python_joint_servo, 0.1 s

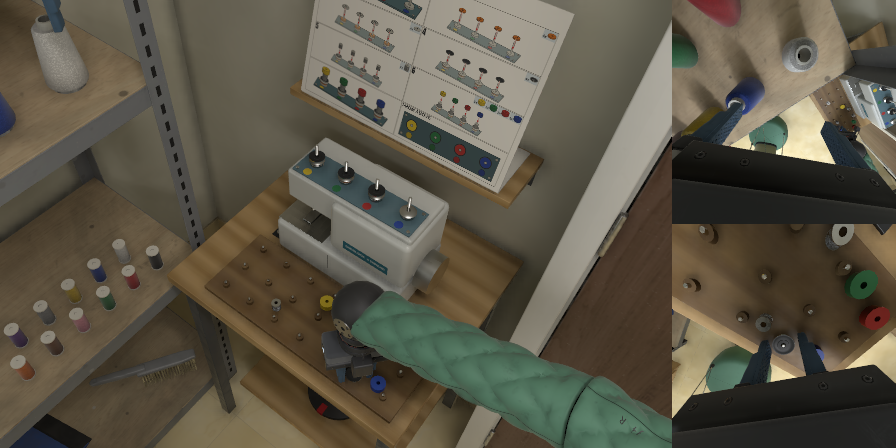R joints 97 72 -120 114 81 -67 37, 638 -457 729, 0 0 -100, 12 -99 0, 38. L joints 120 14 -104 64 -62 97 -132, 901 -9 1260, 0 0 -100, 0 -100 0, 110. Torso joints 585. Camera 178 -373 1715, 63 -6 -78, -7 -100 2
right.servo_j([1.690, 1.251, -2.097, 1.996, 1.418, -1.173, 0.648])
right.gripper.move(0.038)
left.servo_j([2.095, 0.251, -1.813, 1.123, -1.077, 1.696, -2.299])
left.gripper.move(0.110)
torso.move(0.585)

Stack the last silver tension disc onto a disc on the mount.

right.servo_j([1.689, 1.250, -2.097, 1.995, 1.419, -1.172, 0.646])
right.gripper.move(0.035)
